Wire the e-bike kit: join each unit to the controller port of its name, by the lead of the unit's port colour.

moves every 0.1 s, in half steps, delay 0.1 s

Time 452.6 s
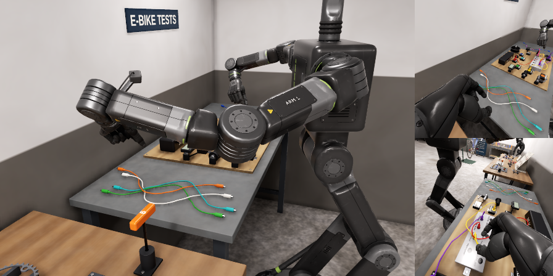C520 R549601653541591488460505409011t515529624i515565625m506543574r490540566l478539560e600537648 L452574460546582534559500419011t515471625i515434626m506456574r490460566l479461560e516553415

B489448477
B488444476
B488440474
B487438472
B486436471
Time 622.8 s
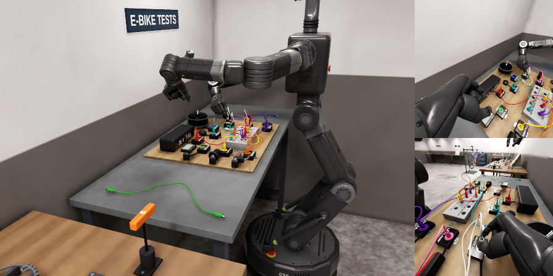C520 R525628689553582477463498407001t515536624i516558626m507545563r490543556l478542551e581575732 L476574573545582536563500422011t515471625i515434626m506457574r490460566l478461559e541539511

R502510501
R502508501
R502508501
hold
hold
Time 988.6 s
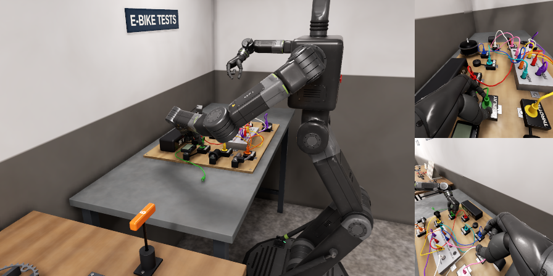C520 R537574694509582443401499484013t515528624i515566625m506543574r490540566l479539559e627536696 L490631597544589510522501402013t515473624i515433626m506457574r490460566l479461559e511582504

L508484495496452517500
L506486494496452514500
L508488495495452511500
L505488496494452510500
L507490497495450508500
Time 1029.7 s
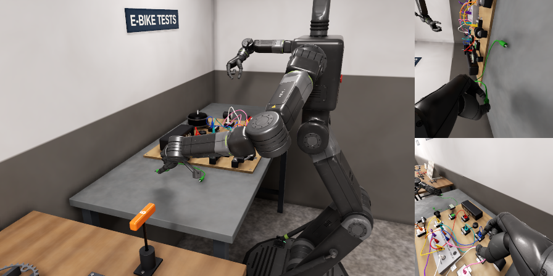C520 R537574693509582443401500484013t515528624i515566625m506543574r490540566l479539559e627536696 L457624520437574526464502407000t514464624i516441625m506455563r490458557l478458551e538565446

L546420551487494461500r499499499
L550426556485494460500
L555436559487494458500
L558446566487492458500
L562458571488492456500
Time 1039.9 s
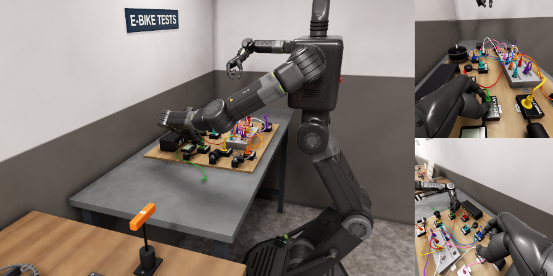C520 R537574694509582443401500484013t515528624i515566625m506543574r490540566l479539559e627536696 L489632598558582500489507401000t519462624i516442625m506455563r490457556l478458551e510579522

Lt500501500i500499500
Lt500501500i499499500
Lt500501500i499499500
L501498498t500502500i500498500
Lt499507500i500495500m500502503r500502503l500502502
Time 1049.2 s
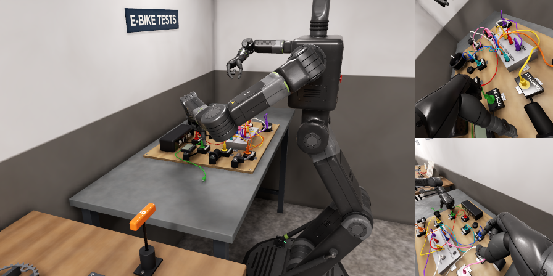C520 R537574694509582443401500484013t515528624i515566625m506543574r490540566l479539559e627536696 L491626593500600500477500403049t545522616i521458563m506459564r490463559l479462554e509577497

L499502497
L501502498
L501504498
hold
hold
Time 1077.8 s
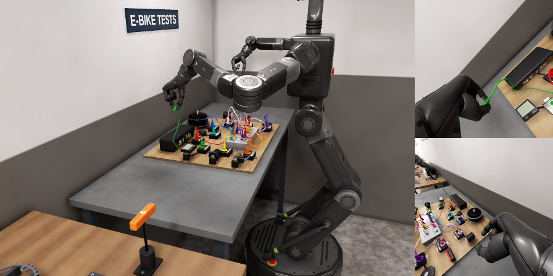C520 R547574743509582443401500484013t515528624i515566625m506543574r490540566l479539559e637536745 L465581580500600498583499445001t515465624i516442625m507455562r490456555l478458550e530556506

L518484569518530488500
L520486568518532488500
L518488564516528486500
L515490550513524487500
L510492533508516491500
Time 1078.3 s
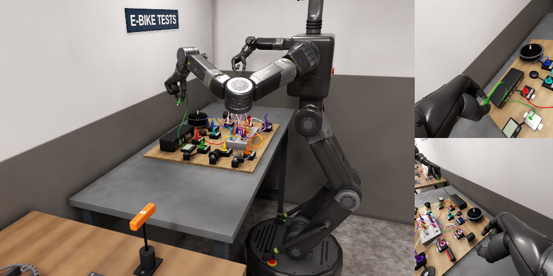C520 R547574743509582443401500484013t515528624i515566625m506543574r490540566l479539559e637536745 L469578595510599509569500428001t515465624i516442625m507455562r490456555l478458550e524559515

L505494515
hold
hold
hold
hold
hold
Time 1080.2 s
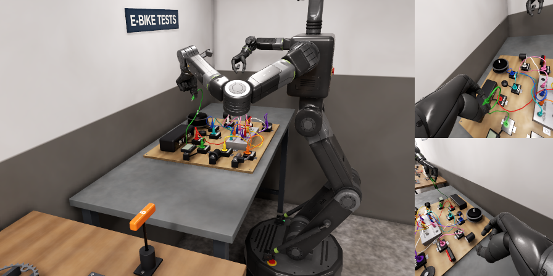C520 R547574743509582443401500484013t515528624i515566625m506543574r490540566l479539559e637536745 L487576603528595513543500410001t515465624i516442625m507455562r490456555l478458550e524562516

L566498523505534484500
L562502530504534486500
L556510543503536488500
L549520553503536492500
L545524560502536494500e477516561
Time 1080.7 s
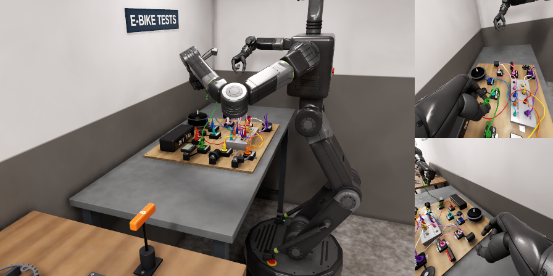C520 R547574743509582443401500484013t515528624i515566625m506543574r490540566l479539559e637536745 L502577610542591507515500401001t515465624i516442625m507455562r490456555l478458550e521566525

L545526560500536496500
L545524560500536496500
L546526561499536494500
L546526561499536494500
L546528561499536494500
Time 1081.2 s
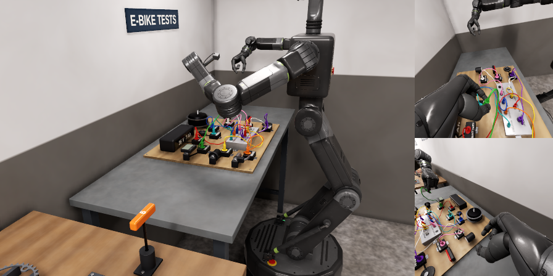C520 R547574743509582443401500484013t515528624i515566625m506543574r490540566l479539559e637536745 L513584625546589493485500401001t515465624i516442625m507455562r490456555l478458550e516570542

L548532562500536496500
L550536563499536494500t501487496i502514495l500500501
L551542569497534493500t501488496i502512495
L552546571495534492500t502485495i503515494
L553550570497532491500t502483494i503517493
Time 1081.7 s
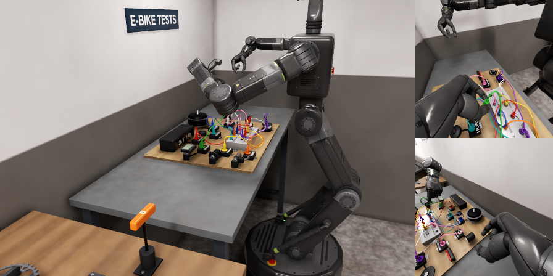C520 R547574743509582443401500484013t515528624i515566625m506543574r490540566l479539559e637536745 L525593641546586477456500410001t514465624i516442625m507455562r490456555l478458551e516574564

L553554570497530491500t503480492i503520492
L549560565495526492500t504477490i504522490
L548566562494522494500t505475489i505525489
L544574554494520494500t504474489i505526488
L540578545496516495500e531500574
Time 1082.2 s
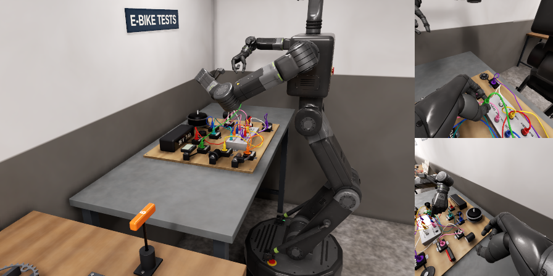C520 R547574743509582443401500484013t515528624i515566625m506543574r490540566l479539559e637536745 L537607657545581463437500423000t514464623i516442625m507455562r490456555l478458551e523576587

L529570528499510497500t505474489e518494550
L517556514500504500500e509494527
L508532503e504496512
L503512499t504476491i504524489
Lt503485495i502517494
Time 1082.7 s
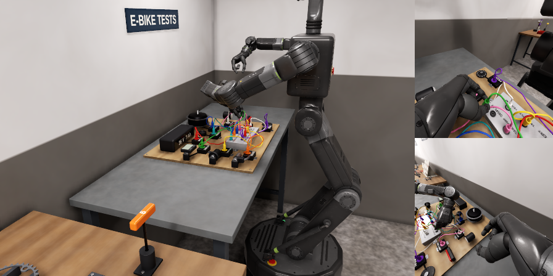C520 R547574743509582443401500484013t515528624i515566625m506543574r490540566l479539559e637536745 L542621662544579458432500427000t513464624i517443625m507455562r490456555l478458551e526575594

Lt503488496i502513495
hold
Lt503487496i503514495
Li502514495
hold
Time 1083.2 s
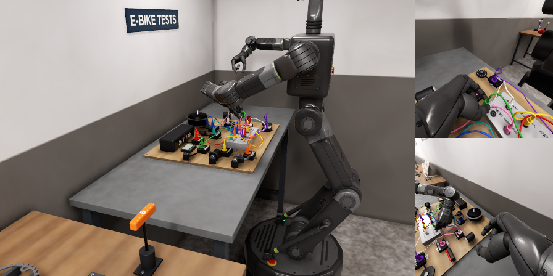C520 R547574743509582443401500484013t515528624i515566625m506543574r490540566l479539559e637536745 L542621662544580459432500427001t514465624i517443625m507455562r490456555l478458551e526575594

hold
L502500494496496495500
L501504491491492492500e494492501
L500506486487488487500e491488499
L498508484485486486500e491488499
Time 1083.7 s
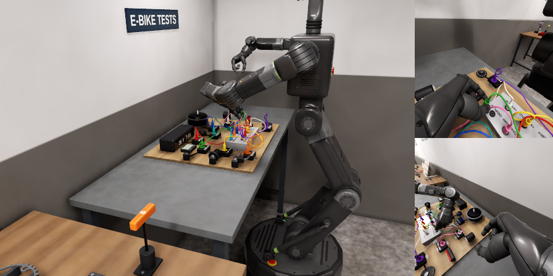C520 R547574743509582443401500484013t515528624i515566625m506543574r490540566l479539559e637536745 L542622662548576457434500425001t514465624i516443625m507455562r490456555l478458551e525574594

L499508483484484485500e497494498
L499508483484484485500e497498498
L499506483485486483500e498498499
L500508486486486484500e500504500
L501506487488488485500
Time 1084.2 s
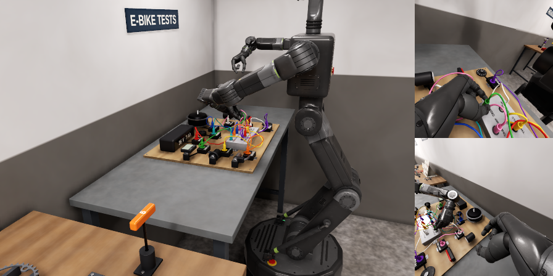C520 R547574743509582443401500484013t515528624i515566625m506543574r490540566l479539559e637536745 L542623658563563455444498417001t514465624i516443625m507455562r490456555l478458551e524574592

L500506488490490489500
L501502491
hold
L502498497500500500500
hold
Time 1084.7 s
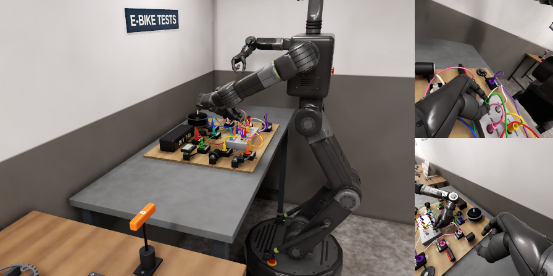C520 R547574743509582443401500484013t515528624i515566625m506543574r490540566l479539559e637536745 L542624657570556455448496414001t514465624i516443625m507455562r490456555l478458551e524575591

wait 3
L502498497501500503500
L504498498501500506500t503485496i502515495
L502504497
L501510498
L501512498499500502500
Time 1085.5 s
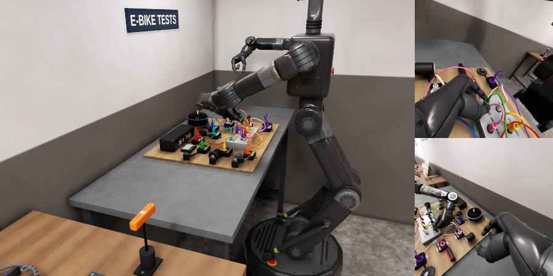C520 R547574743509582443401500484013t515528624i515566625m506543574r490540566l479539559e637536745 L542625657568558456448495414001t514465625i516443626m507455562r490456555l478458551e524576591

L501510498t503484495i503516494
L502508497
L502506497
L502504497
Lt503481493i503519492
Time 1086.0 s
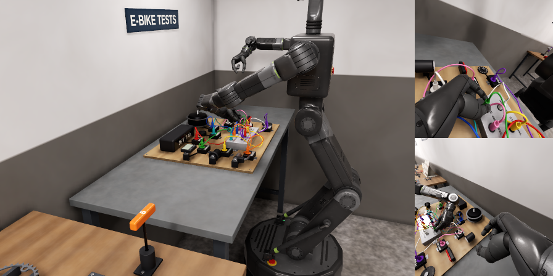C520 R547574743509582443401500484013t515528624i515566625m506543574r490540566l479539559e637536745 L542627657568558455448495415001t515465625i517443626m507455562r490456555l478458551e525576592

Lt502478492i503522491
Lt503475490i503525489
Lt503472488i502528486
Lt504470486i504530484
Lt504468485i505531483
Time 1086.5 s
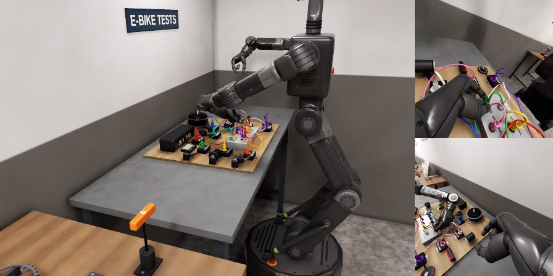C520 R547574743509582443401500484013t515528624i515566625m506543574r490540566l479539559e637536745 L542627657568558455448495415000t515464624i517443626m507455562r490456555l478458551e525576592

L502502497
L500506496
L499508497
L499510497
L502510497
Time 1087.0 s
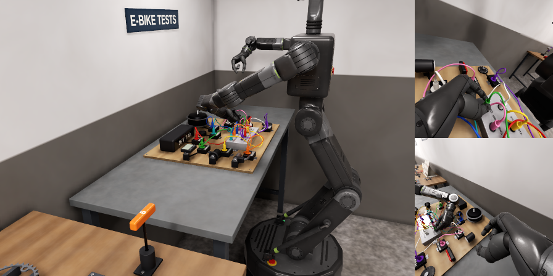C520 R547574743509582443401500484013t515528624i515566625m506543574r490540566l479539559e637536745 L542628657568558455448495415000t515464624i517444626m507455562r490456555l478458551e525576593

hold
hold
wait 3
L502512494
L500514493
L501514491
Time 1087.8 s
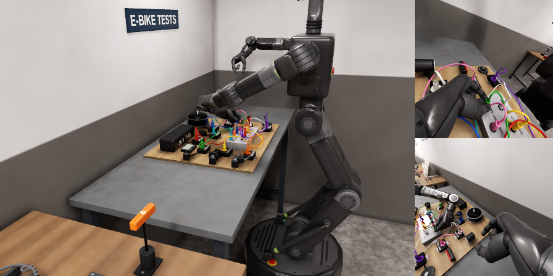C520 R547574743509582443401499484013t515528624i515566625m506543574r490540566l479539559e637536745 L542628657568558455448495415000t516464624i517444626m507455562r490456555l478458551e526576593

hold
hold
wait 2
L500514493
L500518493
hold
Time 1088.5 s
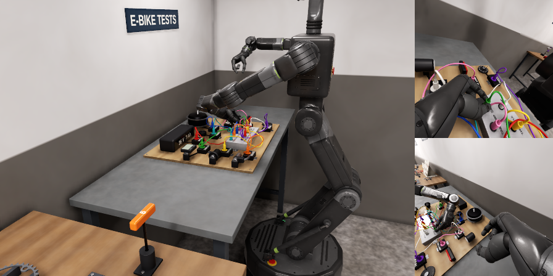C520 R547574743509582443401499484013t515528624i515566625m506543574r490540566l479539559e637536745 L542629657568558456448495415000t517464624i517444626m507455562r490456555l478458551e526576594

hold
hold
hold
hold
L503510492
L502506494
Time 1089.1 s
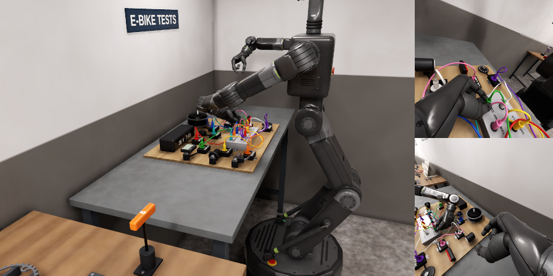C520 R547574743509582443401499484013t515528624i515566625m506543574r490540566l479539559e637536745 L542629657568558456448495415000t519464624i517444626m507455562r490456555l478458551e526577594

L503502495
L502500497
L502500497
hold
hold
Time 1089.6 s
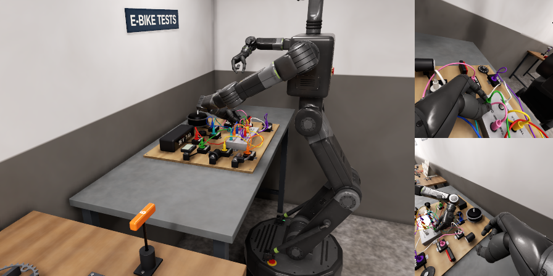C520 R547574743509582443401500484013t515528624i515566625m506543574r490540566l479539559e637536745 L542629657568558455448495415000t518464624i517444626m507455562r490456555l478458551e526576593

L502500497t501472487i505528486m500501501r500501501
L502498497t499485494i502514494m500499504r500500503l501502503
Lt498501499i500498499m500501509r500502508l501502506
Lt498506500i499492500m500501507r500502506l501502507
L501498498t498507500i499492500
Lt498507500i499493500m499500502r500500502l500501503
Lt499503500i499498500m499500502r500500502
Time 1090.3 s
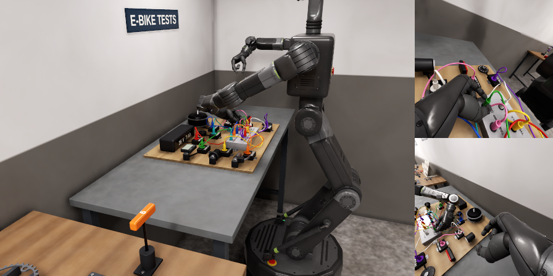C520 R547574743509582443401500484013t515528624i515566625m506543574r490540566l479539559e637536745 L542629657568558455448494415009t515470624i515436625m507456570r490459563l479461558e526577593

Lm500500502r500500502
Lt500499500i500501500m500500502
Lr500501501
Lm500500502r500501501
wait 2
L494492501
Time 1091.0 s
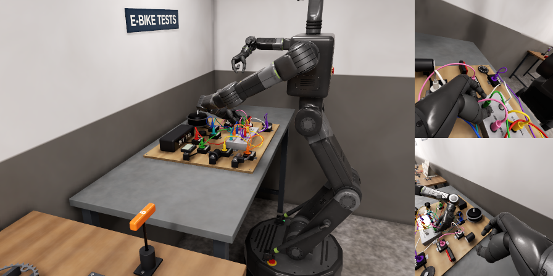C520 R547574743509582443401500484013t515528624i515566625m506543574r490540566l479539559e637536745 L542629657568558455448495415011t515471624i515435625m506456574r490460566l478461559e526576593

L486484507
L473474516
L468466520
L473456516506496506500
L486448507511492512500e463478455
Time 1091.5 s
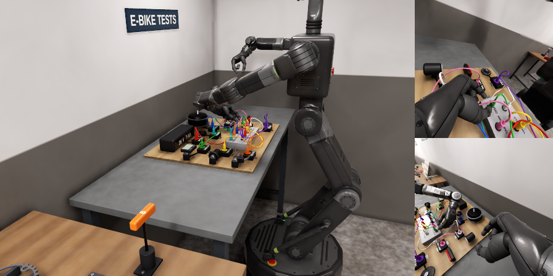C520 R547574743509582443401500484013t515528624i515566625m506543574r490540566l479539559e637536745 L536623661568559456449495414011t515471624i515435625m506456574r490460566l478461559e526572599

L493442496517488518500e447482416
L500438493518486521500e452480416
L503440492518484521500e460480422
L505446496514486519500
L504466498510492511500
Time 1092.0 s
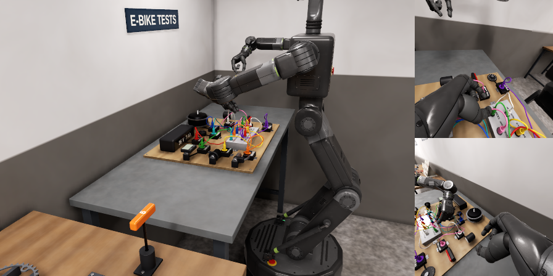C520 R547574743509582443401500484013t515528624i515566625m506543574r490540566l479539559e637536745 L535610661560575472459499409011t515471624i515435625m506456574r490460566l478461559e515567580

L503484499
hold
hold
hold
Lt511519500i504508499m499501493r500501495l501501496
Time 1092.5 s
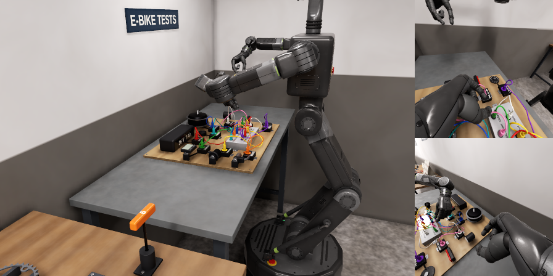C520 R547574743509582443401500484013t515528624i515566625m506543574r490540566l479539559e637536745 L535608662559576474460500408011t515471624i515435625m506456574r490460566l478461559e515566578

Lt510528501i504512497
Lt509527501i503512496m499502494r500502495l501501496
Lt509524498i502512495m500503496r500502497
Lt509521495i501512495m500502496
Lt510521492i500511494
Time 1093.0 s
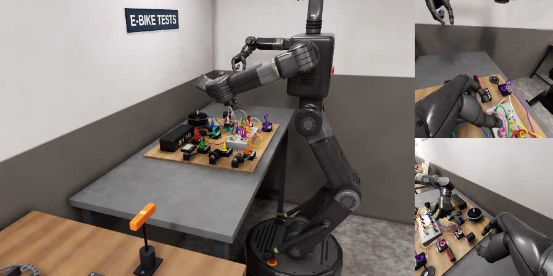C520 R547574743509582443401500484013t515528624i515566625m506543574r490540566l479539559e637536745 L535608662559576474460500408038t531509623i520453620m506459565r490463560l479463555e515566578

Lt510519491i499510494r500500499
Lt509515491i499506495
Lt510509493i500504496
Lt512506493i500503497
Lt513503494i500502497
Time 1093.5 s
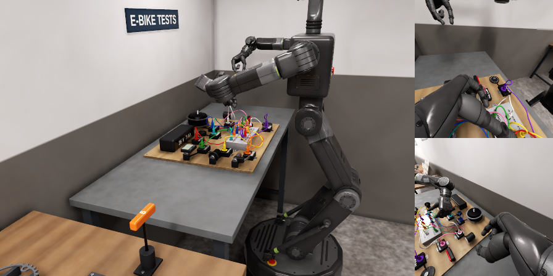C520 R547574743509582443401500484013t515528624i515566625m506543574r490540566l479539559e637536745 L535608662559576474460500408051t547528612i520464612m506459564r490463559l479463554e515566578

Lt513502494i500502497
Lt513501493i500502497
L503498495502496501500t513502492i500502497
L504496493503490507500t512502492i500501497
L506496490504480512500t509500494i499501497
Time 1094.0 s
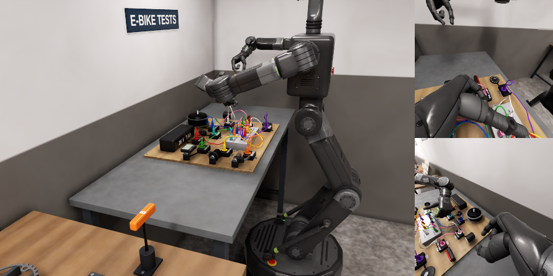C520 R547574743509582443401500484013t515528624i515566625m506543574r490540566l479539559e637536745 L536608661559577476463500407049t569527603i520467607m506459564r490463559l479463554e514566576

L509494487508474517500t509500493i499501497
L510494485509470520500i500501496
L513494484508468522500i500501496
L513494487505468522500i500501496
L513494487505468522500i500501496
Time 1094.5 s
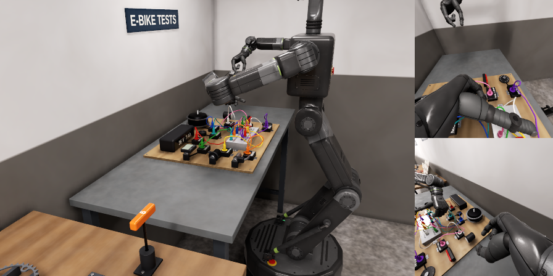C520 R547574743509582443401500484013t515528624i515566625m506543574r490540566l479539559e637536745 L537608659549587494486501401048t578527597i519469601m506459564r490463559l479463554e512564561

L513494487503468521500i500501496e489466462
L513494487502468523500i500501496
L513496487500468522500i500501496
L515496488500468522500i500501496
L515498488499468521500i500500496
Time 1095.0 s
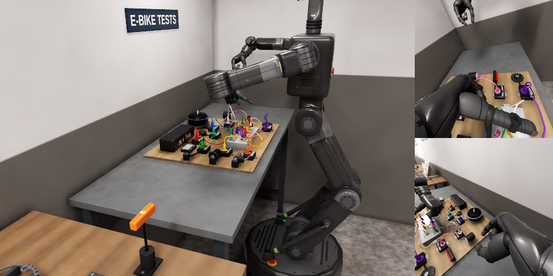C520 R547574743509582443401500484013t515528624i515566625m506543574r490540566l479539559e637536745 L540607657530595507515502401047t578527597i519471593m506459564r490463559l479463554e510557553

L514500490498466522500i500500496
L512504489495466523500i500500496
L513508491495466523500i500500496
L511510490493468522500i500500496
L513514491493468522500i500500496
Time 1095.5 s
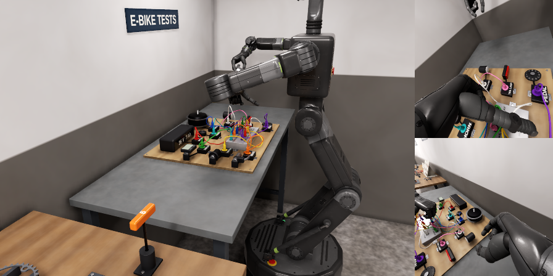C520 R547574743509582443401500484013t515528624i515566625m506543574r490540566l479539559e637536745 L542609655512599509539503408047t578527597i519471587m506459564r490463559l479463554e511562556

L513514491491468521500i500499496e507520552
L514514493490468520500i500499497
L513512491490466520500i500499497
L513514491488466518500i500499496
L512514493488468518500
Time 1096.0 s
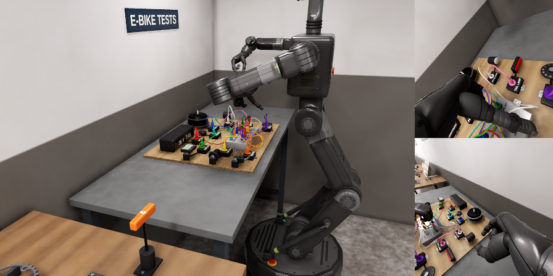C520 R547574743509582443401500484013t515528624i515566625m506543574r490540566l479539559e637536745 L544613654495600502562505421048t578527597i519469581m506459564r490463559l479463554e513567569

L512514493485468519500i500499496
L512512493486470517500i500499497
L509510494487476513500i500499497
L506506494490484508500i500499497
Li500499497
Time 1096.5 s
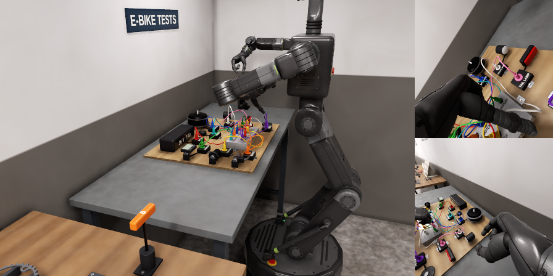C520 R547574743509582443401500484013t515528624i515566625m506543574r490540566l479539559e637536745 L546616652484598489577506436049t578527597i519468576m506459564r490463559l479463554e519572583

Li500498497
Li500498497
Li500498497
Li501498497
Li501498497
Li501498497
Li500498497
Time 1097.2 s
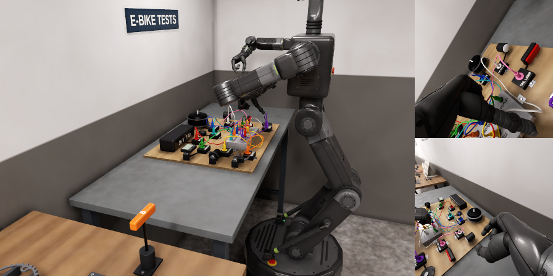C520 R547574743509582443401499484013t515528624i515566625m506543574r490540566l479539559e637536745 L546616652483598488577505437051t578527597i520463568m506459564r490463559l479463554e519572584

Li500498497
Li500498498
L501500498i500498498
L501514498i500498498e502500504
L503530499i500498498e504506500
L501538498e507512500
L501538498e508516498
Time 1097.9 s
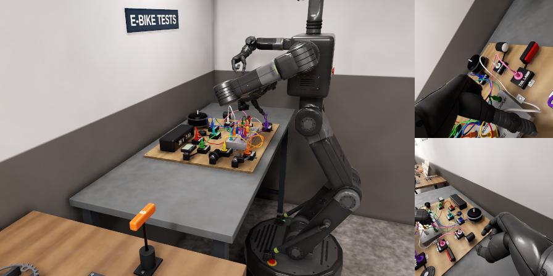C520 R547574743509582443401500484013t515528624i515566625m506543574r490540566l479539559e637536745 L546619652483598488577505437053t578527597i520459564m505459564r490463559l479463554e520573583

L501532498
L501522498
L501516498
L501516498
L501518498
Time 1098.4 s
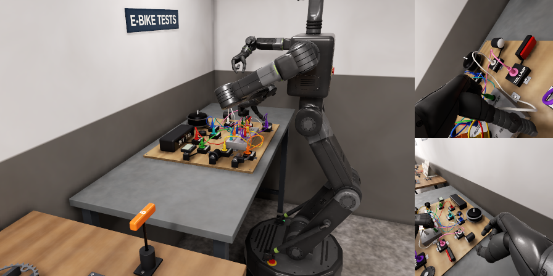C520 R547574743509582443401500484013t515528624i515566625m506543574r490540566l479539559e637536745 L546626653483598488577505437053t578527597i520459564m505459564r490463559l479463554e521576583

L499516497
L499510497
hold
L500502496
hold
hold
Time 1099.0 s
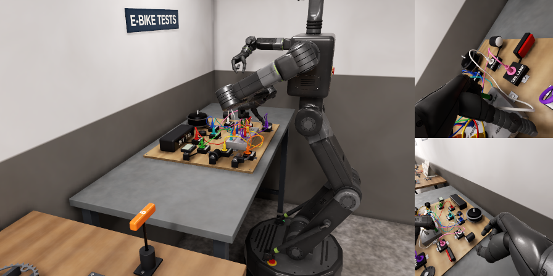C520 R547574743509582443401499484013t515528624i515566625m506543574r490540566l479539559e637536745 L546628653483598489577506437053t578527597i520459564m505459564r490463559l479463554e521577582

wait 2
L496502495
L494504494
L493504493
L493504493
L494506494
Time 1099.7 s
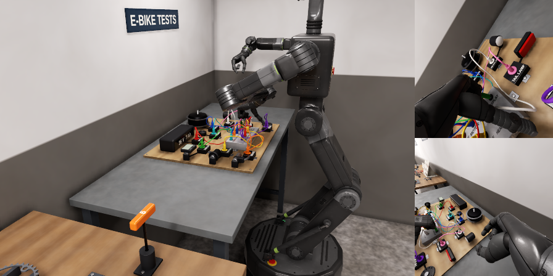C520 R547574743509582443401499484013t515528624i515566625m506543574r490540566l479539559e637536745 L545629652483598489577506437053t578527597i520459564m505459564r490463559l479463554e521576581

hold
L499508494
L497508493
hold
hold
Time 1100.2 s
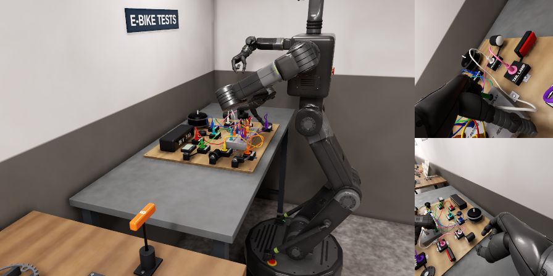C520 R547574743509582443401499484013t515528624i515566625m506543574r490540566l479539559e637536745 L545629652483598489577506437053t578527597i520459564m505459564r490463559l479463554e521577581

L499506494
hold
hold
hold
hold
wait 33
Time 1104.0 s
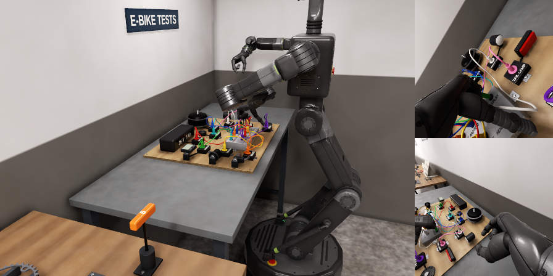C520 R547574743509582443401499484013t515528624i515566625m506543574r490540566l479539559e637536745 L545629652483598489577506437053t578527597i520459564m505459564r490463559l479463554e521577581

hold
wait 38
L500504496
L502504497
L505504496
L507504497
